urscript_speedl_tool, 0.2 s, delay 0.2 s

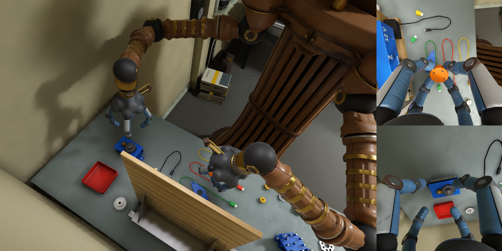R -182 801 530, -7 99 -10, 6 -9 -99, 86, tips 0 -53 179, 53 0 179, 0 53 179, -53 0 179. L 158 755 311, -23 94 25, -13 -29 95, 34, tips 0 26 178, 26 0 179, 0 -28 178, -27 -2 179. Base. Camera 965, 7 83 56, 100 -9 0

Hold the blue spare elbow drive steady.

speedl(in_tool([-0.027, 0.112, 0.052, 0.18, 0.16, -0.59]), a=5) # right
rq_move(143) # right
set_thumb([0.000, 0.000, 0.000]) # right
set_index([0.000, 0.000, 0.000]) # right
set_middle([0.000, 0.000, 0.000]) # right
set_ring([0.000, 0.000, 0.000]) # right
speedl(in_tool([0.000, 0.000, 0.000, 0.00, 0.00, 0.00]), a=5) # left
rq_move(230) # left
set_thumb([0.000, 0.000, 0.000]) # left
set_index([0.000, 0.000, 0.000]) # left
set_middle([0.000, 0.000, 0.000]) # left
set_ring([0.000, 0.000, 0.000]) # left
set_base([0.000, 0.000, 0.00])
